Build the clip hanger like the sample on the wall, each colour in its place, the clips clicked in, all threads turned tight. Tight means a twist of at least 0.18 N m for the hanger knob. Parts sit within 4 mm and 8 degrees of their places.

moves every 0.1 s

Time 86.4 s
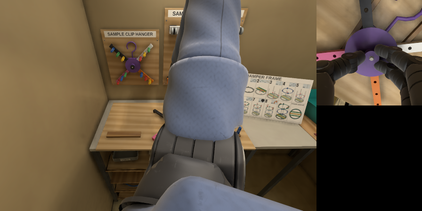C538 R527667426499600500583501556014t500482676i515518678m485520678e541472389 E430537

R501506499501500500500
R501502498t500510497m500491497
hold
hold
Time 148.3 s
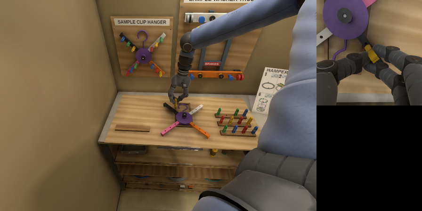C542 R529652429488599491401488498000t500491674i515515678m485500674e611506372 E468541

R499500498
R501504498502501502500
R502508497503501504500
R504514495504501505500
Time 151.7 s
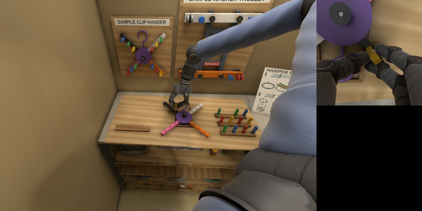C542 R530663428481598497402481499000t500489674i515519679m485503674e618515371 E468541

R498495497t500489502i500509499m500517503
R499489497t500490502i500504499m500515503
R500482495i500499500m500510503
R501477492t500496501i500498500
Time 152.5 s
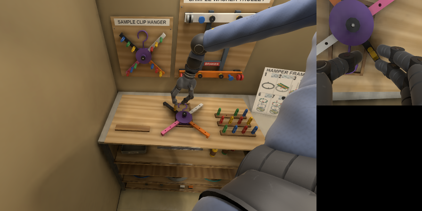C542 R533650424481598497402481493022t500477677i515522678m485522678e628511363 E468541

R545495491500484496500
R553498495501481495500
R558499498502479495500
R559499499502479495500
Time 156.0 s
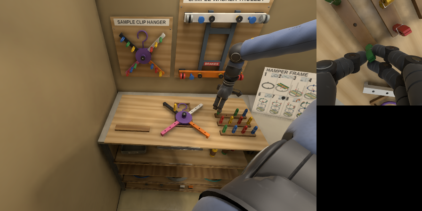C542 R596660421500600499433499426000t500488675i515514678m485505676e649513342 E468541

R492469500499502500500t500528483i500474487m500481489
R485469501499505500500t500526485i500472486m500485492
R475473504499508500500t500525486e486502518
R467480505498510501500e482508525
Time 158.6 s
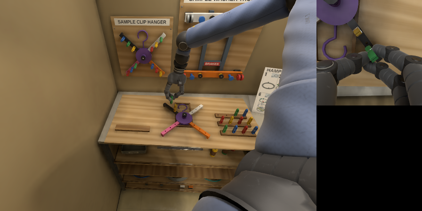C542 R523652436486599492401486499000t500490674i515514678m485499673e607509376 E468541

R500499498
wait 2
R500504497500501500500
R500509496500502500500
R500514496500502501500
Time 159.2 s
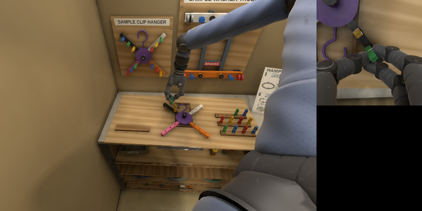C542 R523654436486599492401486500000t500490674i515514678m485499673e607510376 E468541

R500517497500502501500
R500518497t500524487i500470484
R499517498
R499515498
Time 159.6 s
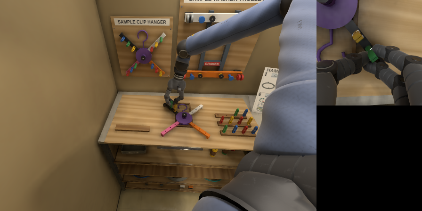C542 R523662435485599492401485502000t500490674i515514678m485499673e606513378 E468541

R500514498
R501513498t500526485i500474488
R501515499
hold
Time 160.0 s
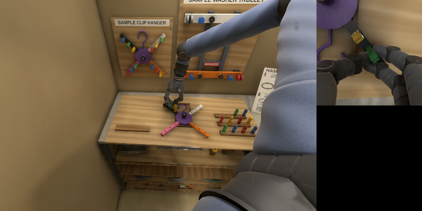C542 R523664437484598492401484502000t500492673i515515677m485500673e606515380 E468541

R500513498
R500513498
hold
R500512498
R500508498
R500503498
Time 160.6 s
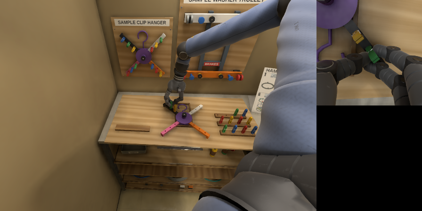C542 R523663437484598492401484502000t500492673i515515677m485500673e606515380 E468541

R500498498
R500495497
R500495497
hold
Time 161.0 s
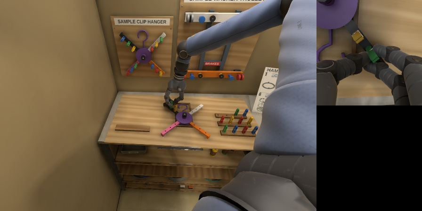C542 R523662435485599492401485502000t500492673i515515678m485500673e607514378 E468541

hold
R499498498
hold
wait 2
R500501498t500513494i500486495m500493497
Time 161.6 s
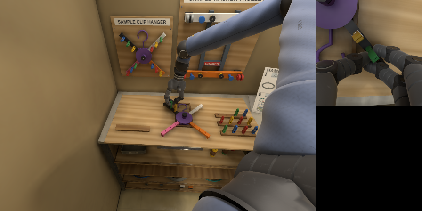C542 R523662435485599493401485502000t500492673i515515678m485500673e607513378 E468541

R500504498t500500499i500499500m500499500
Rt500499500i500501500m500501500
Rt500498500i500503500m500503500
R499501499t500497500i500504500m500504500
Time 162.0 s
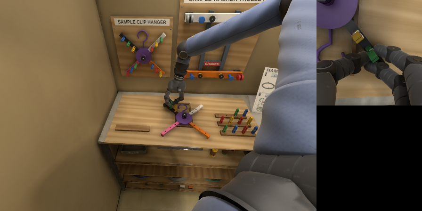C542 R523663435485599493401485502000t500489674i515517678m485501673e606514378 E468541

R498499499t500491501i500508500m500514502
R498492498t500490502i500508500m500517504
R499484497t500491502i500504500m500515504
R502473496500499500500i500500499m500510502e503498498
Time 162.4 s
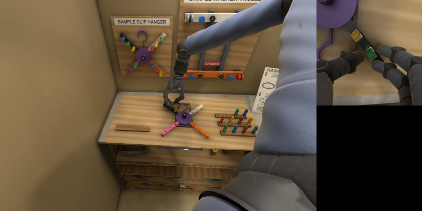C542 R523660435485599493401485502019t500479675i515525678m485517677e607512377 E468541

R507467493500498500500t500499501i500496500m500503501
R520472487501494499500t500500501m500501501
R532482480501491498500
R542492473502488498500
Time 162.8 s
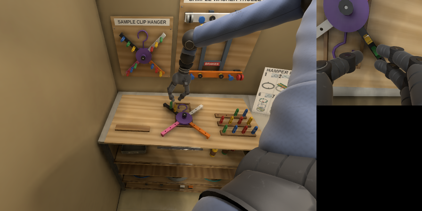C542 R529649432486599493401485495021t500478677i515522678m485521678e617509370 E468541

R547498471502486498500
R546500472501487498500
R541500475501489498500
R536500478501490498500e527520484
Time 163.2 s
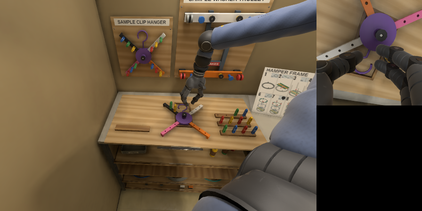C542 R550648419488599494404487474020t500478677i515521678m485521678e635514357 E468541

R528500482501492498500e521519488
R523500485501493498500e513513492
R521499486501494498500e513515492
R522499485501495499500e516524490
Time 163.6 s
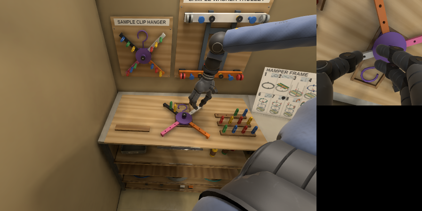C542 R559648414490599495407489464020t500478677i515521678m485521678e647523349 E468541

R521499485500495499500e516526490
R518499487500495499500e510517493
R515499489500496498500e504501496
R514499490500497498500e501490497
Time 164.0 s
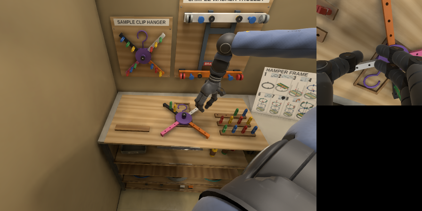C542 R566648409490599495410489457020t500478677i515521678m485521678e654532342 E468541

R513499490501496499500e500486496
R514499490501496500500e498482496
R515499490501497500500e498484496
R514499491501496500500e499491497
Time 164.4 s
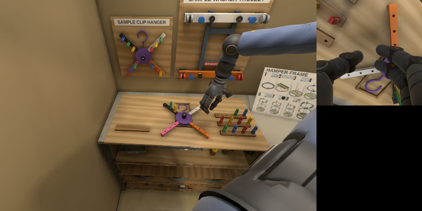C542 R574648405492600496413491452020t500478677i515521678m485521678e655520337 E468541

R517499488501494500500
R526499482501492500500
R533499479502491499500
R539499475503489499500
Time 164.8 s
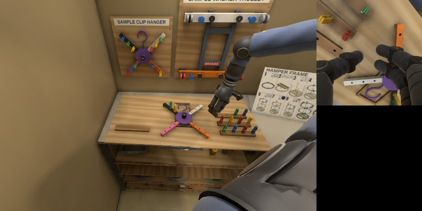C542 R582648400492600496418491444020t500478677i515521678m485521678e656507328 E468541

R545499472503487500500
R546501472503487500500
R541505475502488500500
R529509482501491500500
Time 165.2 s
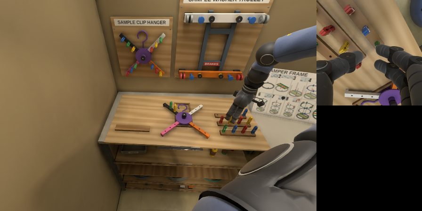C542 R603649388493600499431494428020t500478677i515521678m485521678e656492314 E468541

R516510490501495500500
R506507495
R502503497
hold
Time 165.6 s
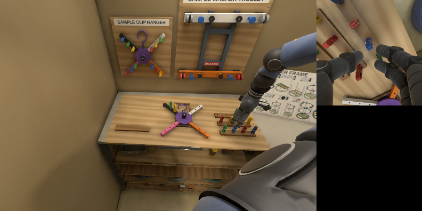C542 R607652385492600499434495425020t500478677i515521678m485521678e656491312 E468541

hold
hold
hold
R499499499
R498499499
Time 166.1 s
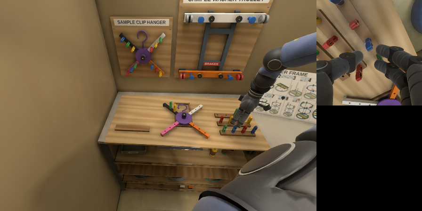C542 R607652385493600499434495425020t500478677i515521678m485521678e656491312 E468541

hold
R499500499
hold
hold
R500505499
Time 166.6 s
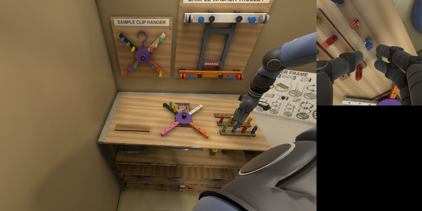C542 R607653385493600499434495425020t500478677i515521678m485521678e656491312 E468541

R500511498
R500519498
R500524499500499500500t500505500i500495500m500495500
R500522499i500494500m500494500
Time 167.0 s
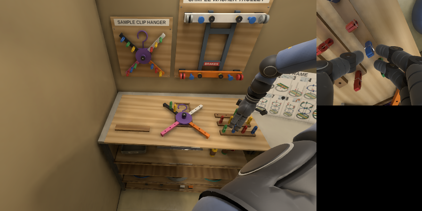C542 R607661385492600499435494424016t500480677i515519678m485518678e657496316 E468541

R500515499500500500500t500506500i500494500m500494500
R500506498t500506500i500494500m500494500
Rt500505500i500494500m500494500
R499499498t500503500i500499500m500494500
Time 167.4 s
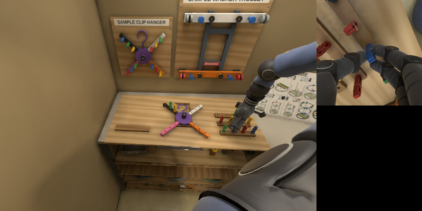C542 R607664385492600499435494424004t500485677i515514679m485511679e658499318 E468541

R499499499t500502499i500497499m500499499
R500495499t500514494i500488495m500491496
R500489499t500525487i500478490m500483491
R499480499t500532481i500471485m500477488
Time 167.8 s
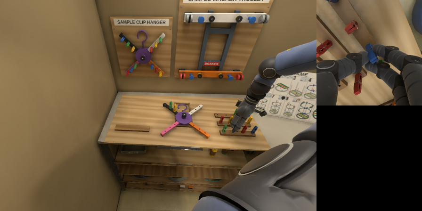C542 R607662385492600499435494424000t500490676i515514679m485503675e657497317 E468541

R499472499t500529483m500483491
R496466501500501500500i500469484
R491464504499502500500
R482468510499504500500i500468484e496502512
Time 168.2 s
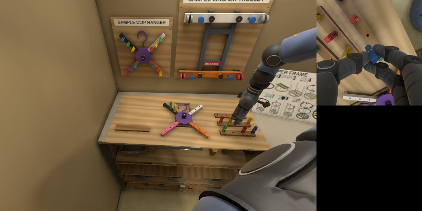C542 R605647387493600499433494426000t500491675i515514679m485500674e656490312 E468541

R474475515499507500500
R464485521498509501500
R457493526498511501500
R454498528498512501500
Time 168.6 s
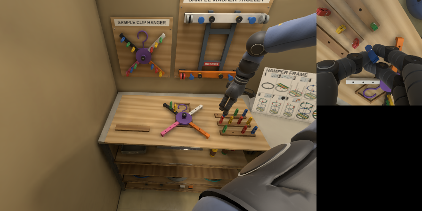C542 R591641396492600498424492435000t500491675i515514679m485500674e655495320 E468541

R454499527498512501500
R462499521498509501500
R473499513499506501500
R479499510500505501500
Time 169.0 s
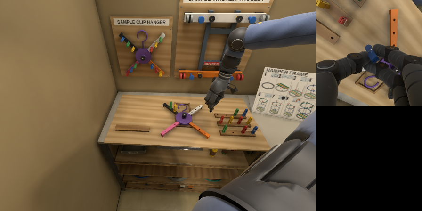C542 R574641406490599496416489447000t500491675i515514679m485500674e654510334 E468541

R480499510500505501500e496536524
R480499510500505501500e494536525
R480500511500505501500
R481500510500505501500e483506524
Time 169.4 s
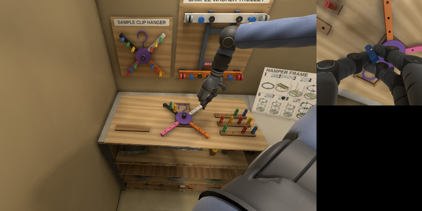C542 R567641411489599496412488453000t500491675i515514679m485500674e652520341 E468541

R481500509499505501500e475486524
R481498509500505501500e471476523
R481498509500504501500t500527485i500467483e469475523
R479499511500505501500e465474524
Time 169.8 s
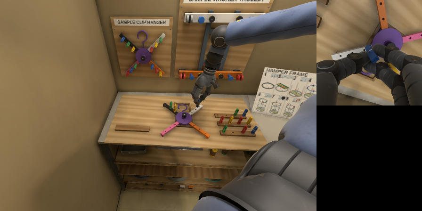C542 R558641417488599496409487461000t500491675i515514679m485500674e643510348 E468541

R472499516499507501500e460478529
R465499520499509502500e460489532
R459499523499510502500
R456499525499511502500
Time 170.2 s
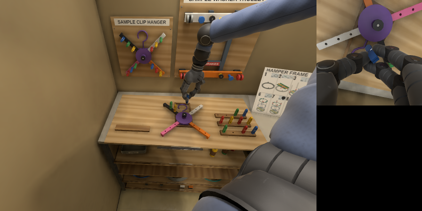C542 R543641427486599495405486474000t500491675i515514679m485500674e627501359 E468541

R452499527499512503500
R452500527499513503500
R455504526500512503500
R462510522500510503500
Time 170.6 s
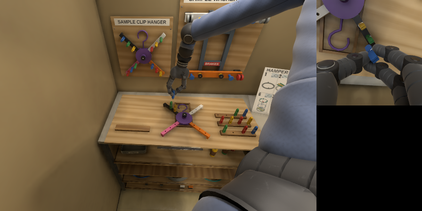C542 R526642438483599496402483490000t500491675i515514679m485500674e610500371 E468541

R471515516500507502500
R481517510501505502500
R489515505501503501500
R496513501
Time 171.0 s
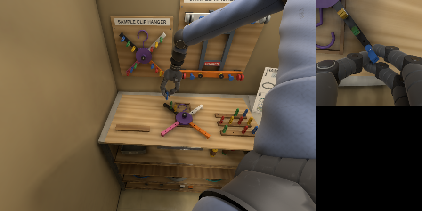C542 R516650443482598497402482498000t500491675i515514679m485500674e601504377 E468541

R499508499t500526485i500466482
R500504498
hold
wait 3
R500499498
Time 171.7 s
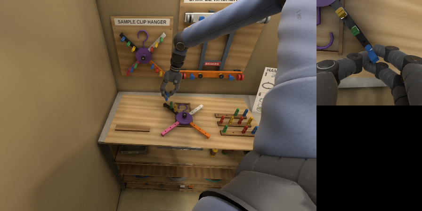C542 R516652444481598497402481498000t500491675i515514679m485500674e601505378 E468541

R501499498
hold
R500499498
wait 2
R500503497500502500500
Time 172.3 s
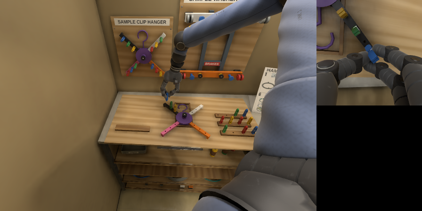C542 R516652444481598497402481498000t500491675i515514679m485500674e601505377 E468541

R501508496501503500500
R502514496
R501517496501502500500
R500518497t500525486i500466481
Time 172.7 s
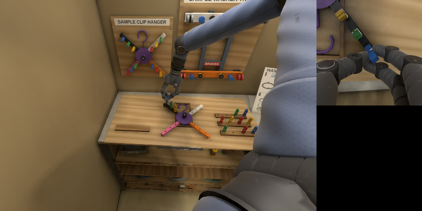C542 R517657443481598499402481501000t500491675i515514679m485500674e601508378 E468541

R500518498
R500515499
R500514498
R500512498
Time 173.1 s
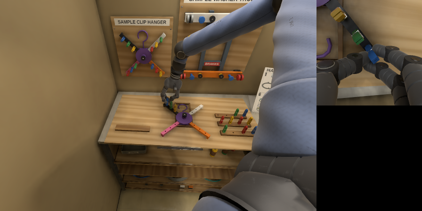C542 R517663443481598499402481501000t500491675i515514678m485499673e600511380 E468541

R500514498t500529483i500470486
R500513499
hold
hold
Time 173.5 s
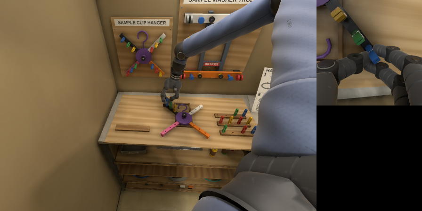C542 R517664444481598499402481501000t500492674i515515678m485500674e600512382 E468541

hold
R500507498
R500502498
R499498498
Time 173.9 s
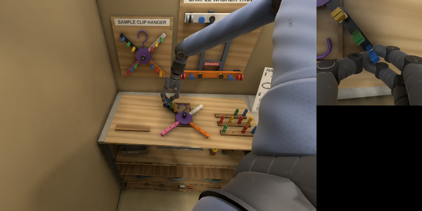C542 R517663443481598499402481501000t500492674i515515679m485500674e600511381 E468541

R499494498
R499494497
R499495497
hold
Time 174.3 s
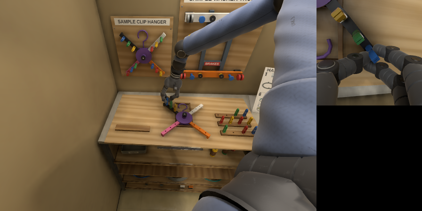C542 R517662443481598499402481501000t500492675i515515679m485500674e601510379 E468541

hold
hold
R500502498t500522488i500476490m500489494
R500504498t500508496i500492497m500496498
R500503499t500499500i500501500m500501500
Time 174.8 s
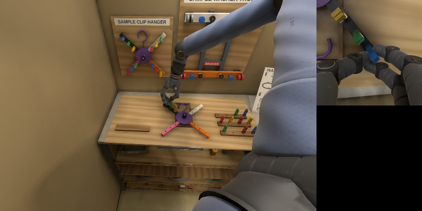C542 R517663442481598499402481501000t500491675i515515679m485500674e601511380 E468541

Rt500498500i500502500m500502500
R498500498t500497500i500503500m500503500
R498499498t500496500i500504500m500504500
R498493498t500488501i500509499m500516503
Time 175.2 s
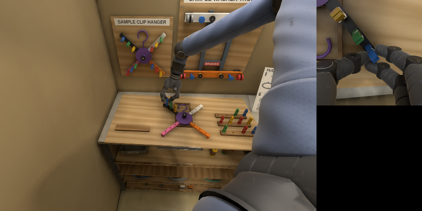C542 R517663443481598499402481501001t500488675i515519679m485503674e600511380 E468541

R499485498t500488501i500507499m500517503
R502474496i500502499m500515503
R507467493500498500500t500498501i500497500m500506502
R517471486500494499500m500502501
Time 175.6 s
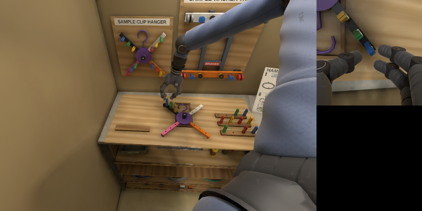C542 R518655442481598499402481501023t500476676i515524678m485519677e605506376 E468541

R528481478500491498500m500501501
R538491472500488497500
R544498467500486496500
R546500465500485496500
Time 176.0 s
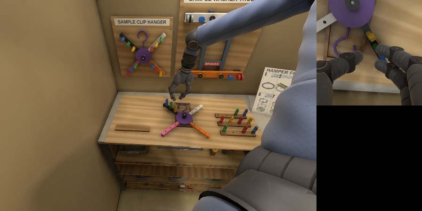C542 R533648431484599497403484483021t500477677i515521679m485521678e617503367 E468541

R546500465500485496500e529510484
R544500467500486496500e528510484
R541500469500487497500e523507484
R539500471501487497500
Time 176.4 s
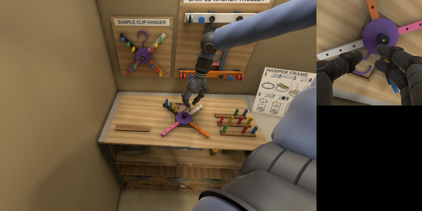C542 R549648418488599496407487465021t500477677i515521679m485521678e633505355 E468541

R537500471501488496500e511493486
R536500471501488496500e492468489
R539499471501487496500e488460487
R542498468501487497500e499474483
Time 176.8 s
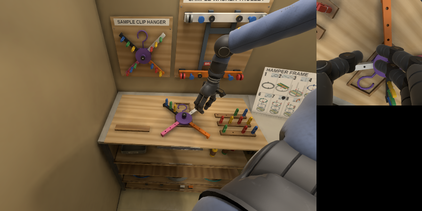C542 R565648406493600496415492448021t500477677i515521679m485521678e636493344 E468541

R545498466501486497500e508485480
R547500466502485497500e508488480
R542504469501487497500e507493485
R534507473501488498500e505498492
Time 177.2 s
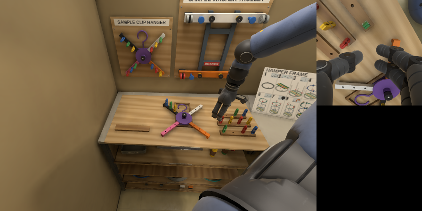C542 R587649391497600497429496430021t500477677i515521679m485521678e640483331 E468541

R522509481501492498500
R511509490501496498500
R504507495
hold
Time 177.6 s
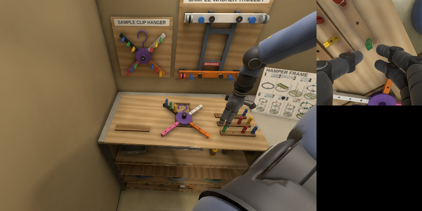C542 R593652386499600498435498424021t500477677i515521679m485521678e641481329 E468541

hold
hold
hold
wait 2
R499500499
